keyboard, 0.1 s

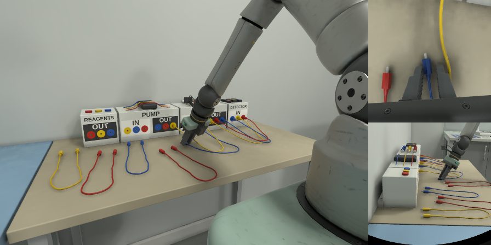R 11 274 748, -34 87 37, 74 0 67, 20. Camera 1072, 0 25 97, 100 -1 0

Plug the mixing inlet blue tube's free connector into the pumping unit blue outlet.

> a2 w1
